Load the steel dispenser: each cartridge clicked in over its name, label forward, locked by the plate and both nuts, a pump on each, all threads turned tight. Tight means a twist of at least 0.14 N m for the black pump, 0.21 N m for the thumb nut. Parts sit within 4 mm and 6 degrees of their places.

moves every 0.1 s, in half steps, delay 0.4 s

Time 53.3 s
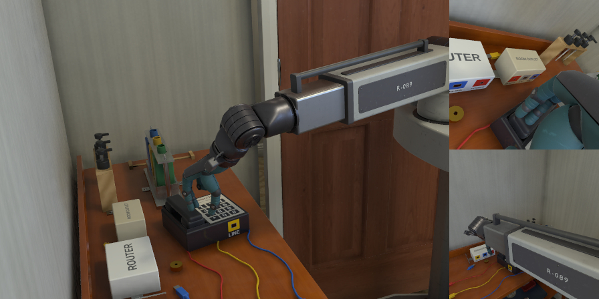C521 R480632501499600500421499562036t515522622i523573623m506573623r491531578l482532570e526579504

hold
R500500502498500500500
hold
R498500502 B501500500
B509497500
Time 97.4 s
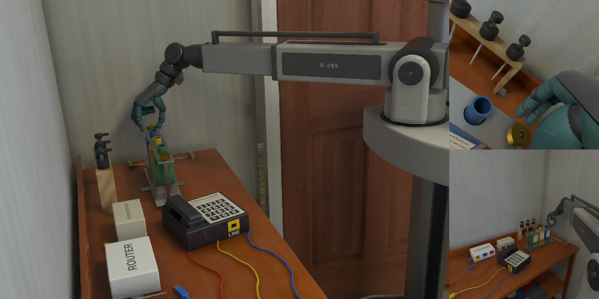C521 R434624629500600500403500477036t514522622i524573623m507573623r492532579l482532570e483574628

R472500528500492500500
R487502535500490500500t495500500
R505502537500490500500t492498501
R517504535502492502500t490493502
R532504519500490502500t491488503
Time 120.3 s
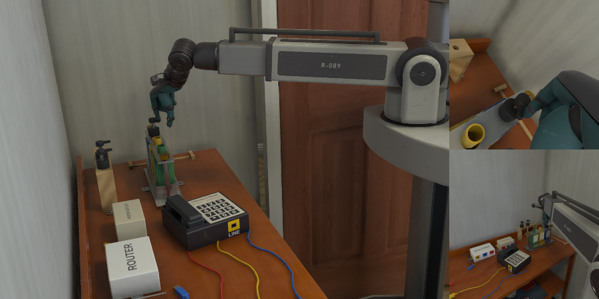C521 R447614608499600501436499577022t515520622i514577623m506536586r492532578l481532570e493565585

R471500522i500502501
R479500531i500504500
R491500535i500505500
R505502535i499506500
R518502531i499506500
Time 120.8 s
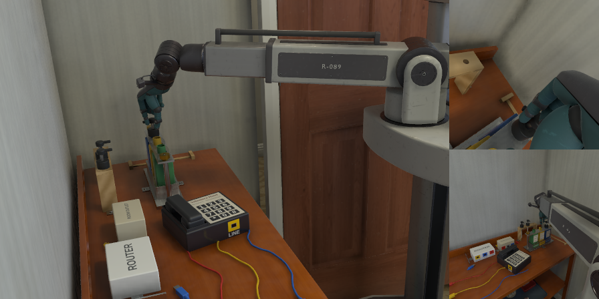C521 R438614607500600500436499577019t515520622i516570623m506536586r492532578l482532570e484565584

R527500522i499506500
R532500515
R534502501i499503499
R532502488
R521500481i499499499
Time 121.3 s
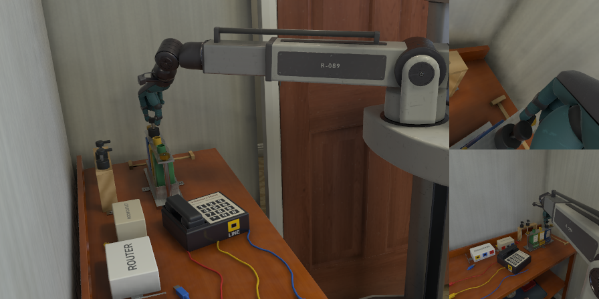C521 R439615615499600500436499577021t515520622i516574623m506536587r492532578l482532570e484565591

R511500477i499497499
R507500479i500493500
R505498480i501489500
R503498482i502484501
R502500484i502481501
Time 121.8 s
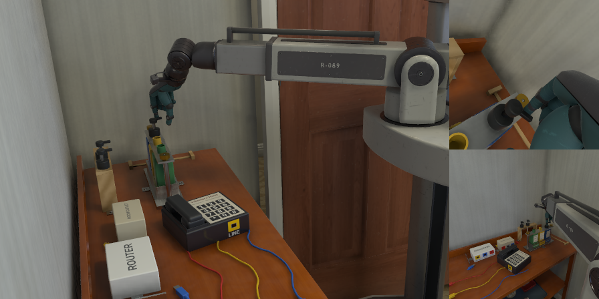C521 R446615614499600500436499577026t515520622i514584622m506536587r492532578l482532570e492566590

Ri503477501
R501500490i503474500
R501500490i504471499
Ri504469499
Ri504468498
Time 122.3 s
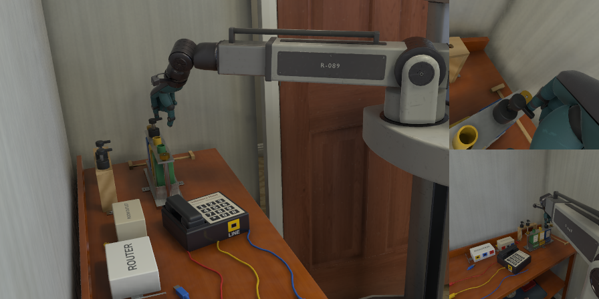C521 R447615611499600501436499577029t515520622i513590622m506536586r492532578l482532570e493566587

Ri504467497
Ri505466496
Ri505464495
Ri505463495
Ri505462494
R498500500i506461493
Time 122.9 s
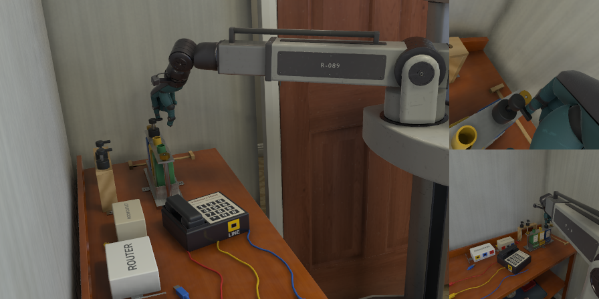C521 R447615612499600501436499577026t515520622i513584622m506536586r492532578l482532570e493566587

R491500519i506461493
R491492519i505464492
R497480504t500496500i502478495
R499464492t500499500i499500500
R492454487t500503500i499507501
R469466479500502500500i498510502r500500499l501500500
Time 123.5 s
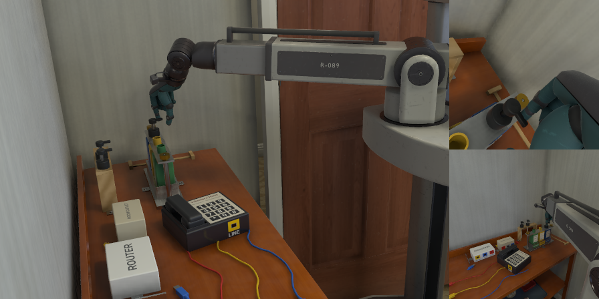C521 R446615614499600501436499577020t515520622i516572623m506536586r492532578l482532570e492566590

R442484465t501510499i500498500m500499497r500499497l501499498
R420496452500502500500t500502500i499502500m500500501r499500500l501500501
R407508442500502500500m500500501l500500501
R402516439500502500500r500500501
R402522439500504500500i500503500
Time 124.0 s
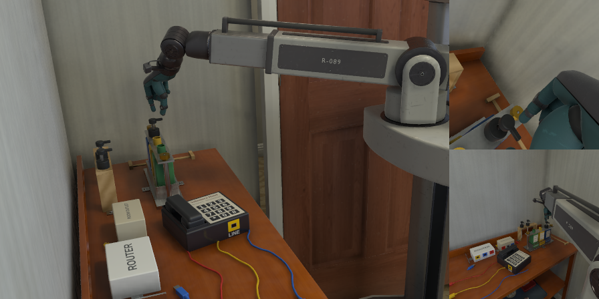C521 R441606612499600500437499577017t515521622i515569623m506536587r492532578l482532570e488559589

R409524445
R420522450500502502500
R441516463
R461512476500502502500
R482506487
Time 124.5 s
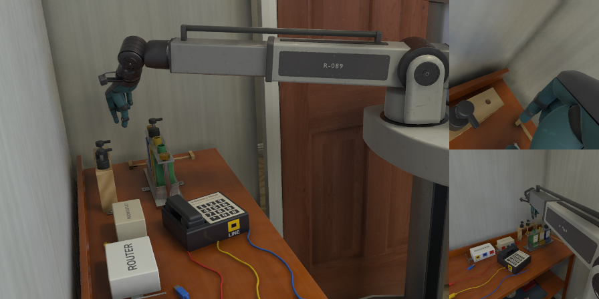C521 R416610596500600500439500579016t515523622i515571623m506536587r492531578l482532570e463560576

hold
hold
hold
R498500500
hold
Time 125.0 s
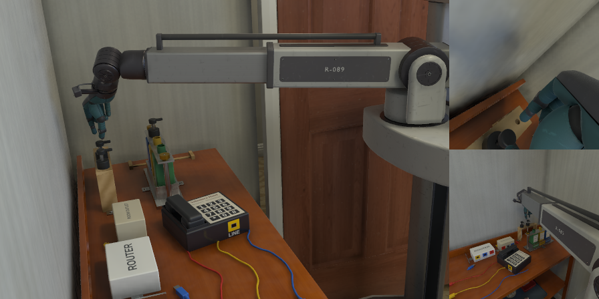C521 R404613588500600500440499580016t515523622i515572623m506536587r492531578l482532570e449564568

R500504500t500503500
R500516502t500506500i500497500
R498526502
R498530500t500505500
R500528500t500504500i500497500
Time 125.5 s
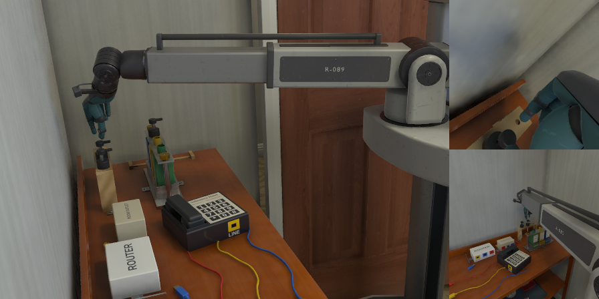C521 R404613588499600500440499580016t515523622i515572623m506536587r492531578l482532570e449564568

R500516500t500504500i500497500
Rt500504500i500497500
Rt499501500i500495499
Rt500503499i500496500m500500499
Rt501509497i501491499m500499497r500499497l501500498
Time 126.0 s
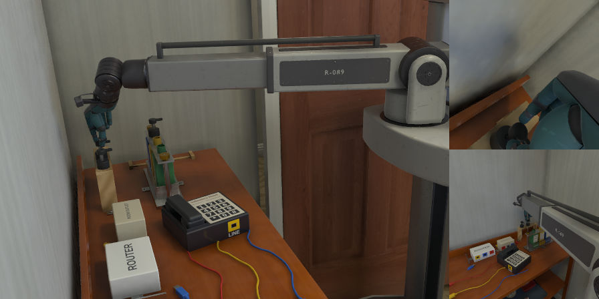C521 R404620589499600500440499580007t515530622i515568623m506536587r492531578l482532570e449569569

Rt502515494i502487497m500498496r500499496l502499496
Rt502515495i502485497m500498496r500499496
Rt501516494i502484496m500498496r500499496l502499496
R500496500t501515495m500498496r500499496l502499496
R500484500m500499496r500499496
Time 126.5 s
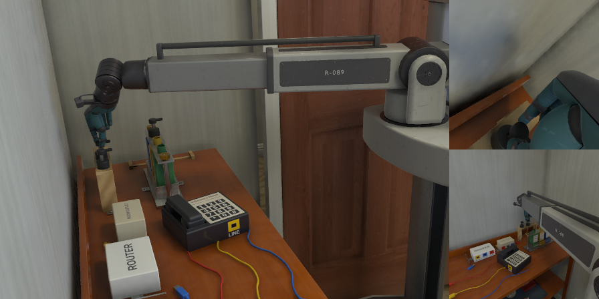C521 R404620589499600500440499580004t515532622i515565623m506536585r492531577l482532569e449570569

R500466500m501499496r500499496l501499496
R500442500m501499496r500499496
R500426500i502485497m500499496r500499496l500500497
R498418500m500499496r500499496
R498416498t502515495m500499496r500499496l500501498
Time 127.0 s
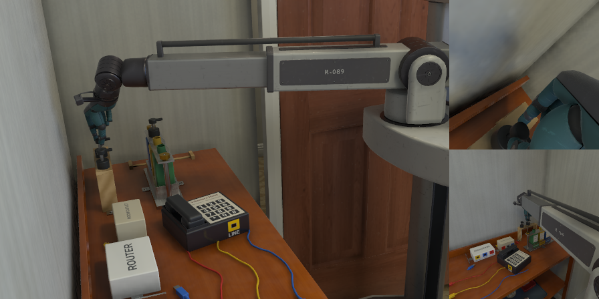C521 R404617589499600500440499580002t515532622i515565623m506533579r492529572l484530563e449569569

R500420498
R508426501m500500497r500500497l500501499
R529434508500498498500
R554440516500496498500
R584448522i502487497m500501498r500501498l501500499
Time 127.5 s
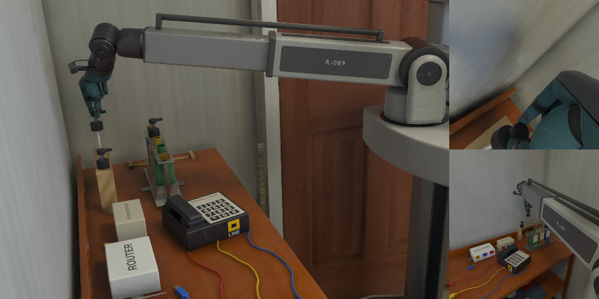C521 R404596588499600500440499580001t515532622i515564622m507532574r492528567l483530559e449551569

R601458527500496500500
R611472530
R607488527500496498500
R584506522502496498500
R558522516
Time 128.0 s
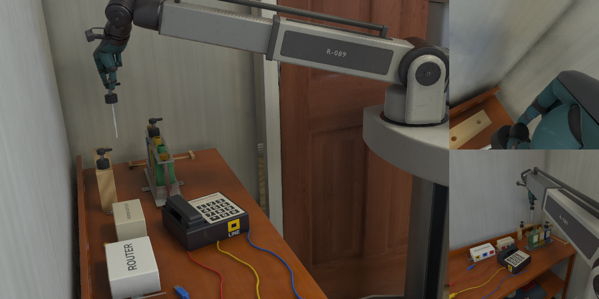C521 R416580592500600500438500579002t515532622i515564622m507532571r492528565l483531557e461536572

R529530508
R508526503
R498516500
hold
hold
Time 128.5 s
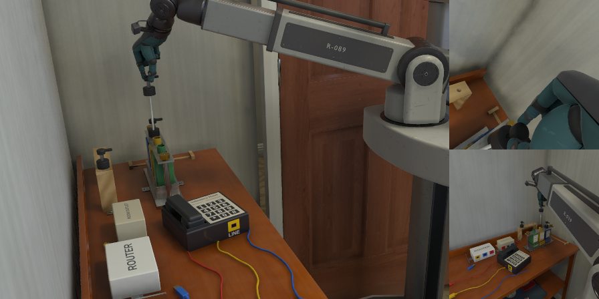C521 R442579599499600501436499577002t515532622i516564622m507533570r493529565l484531556e486535577

R498512502498500498500
R497530504497500495500t503516494r499500498
R498556502
R498578500
R498586500
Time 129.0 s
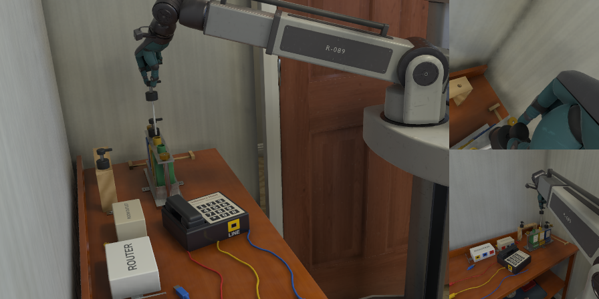C521 R442583599500600501436499577002t515532622i516564622m507533570r493529565l484531556e487539577

R498584500
R498564500
R500540500
R500520500
hold
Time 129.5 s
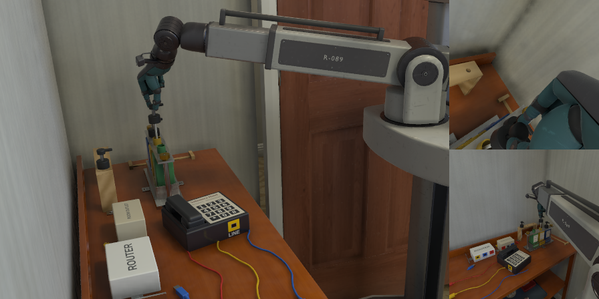C521 R442601599502600500436501577002t516532622i516564622m507533570r492528564l483531556e487552578

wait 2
R498502498
R498506500
R498510500
R500512500
R500510500
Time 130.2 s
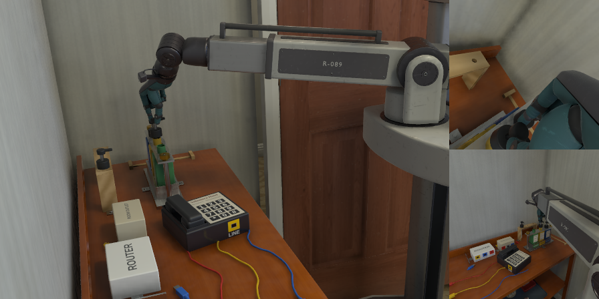C521 R442609600502600500436501577002t516532622i516564622m507533570r492528564l483531556e487561578

R498510500
R498510500
R498510500
R498510500
R498500500
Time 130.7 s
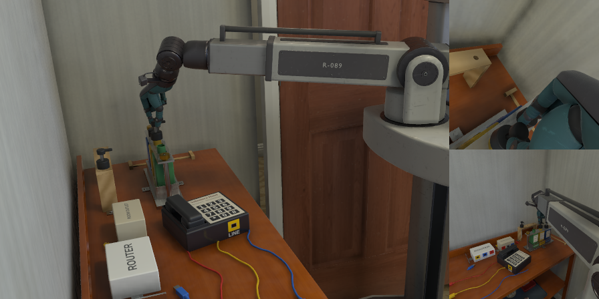C521 R442612599502600500436501577002t516532622i516564622m507533570r492528564l483531556e487563578

hold
hold
hold
hold
hold
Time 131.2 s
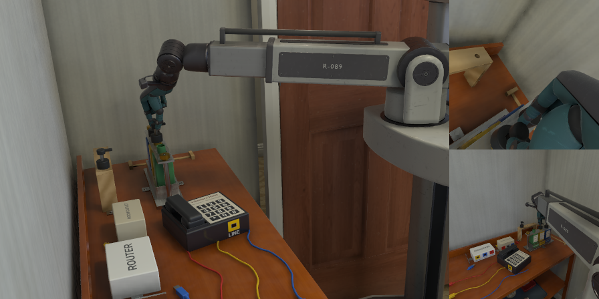C521 R442613599502600500436501577002t516532622i516564622m507533570r492528564l483531556e487564578

R500500500500534500500
R500500500500570500500t500513496i501490498l500500501
R498500500500582498500t500504499i500497500r500500499l500500501
R498500498500576498500t501500500i500501500r501500500l501500500
R498500498502548498500t501499500r501500500l501500500
R502500498502516498500i500501500r499500500
R517500492502490500500t501499500r499500500
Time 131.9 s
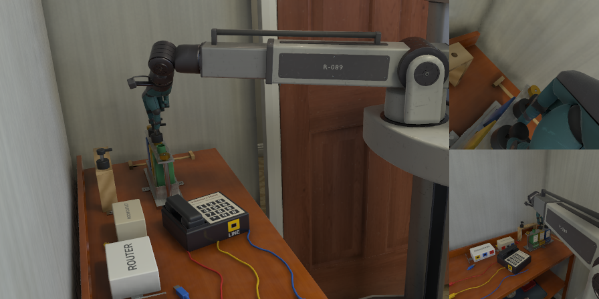C521 R442613600501600499465502594002t515532622i516564623m507533570r492528564l483531556e482564575

R535500485502476502500t501497500i500503500
R536500477502472502500t500493500i499506500m500500504r500500503l500499503
R529500470500472502500t499491500i499509500m500501506l499500508
R515500468500474500500i499507500m499502511r499502509
R503500466500474500500m500501506l500502510
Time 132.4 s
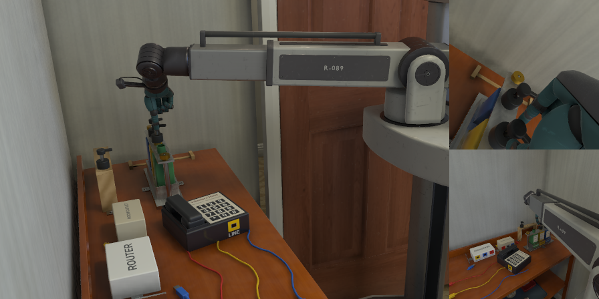C521 R445613599501600500487500599006t516530622i515568623m507533570r492528565l483531556e475564571

R490502468500472500500i501498500m500500507r500501504l500502507
R479502475500472500500t500499500i501496500m500501506r500501503l500502505
R471500488500474500500m499502506r500501503
R468500499500474500500i501496500m499501503l500501502
R470502512498474500500m500501502r500501502
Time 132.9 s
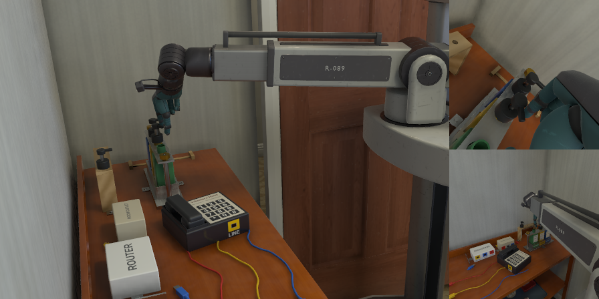C521 R450613590500600501461499592021t515521622i514579623m507534580r491530574l482531566e489565566

R474502525498476500500m500501501l500500501
R481502532500484502500i501502500m500501501
R489502537l501500501
R501502535i500505500
R516500533i499505500
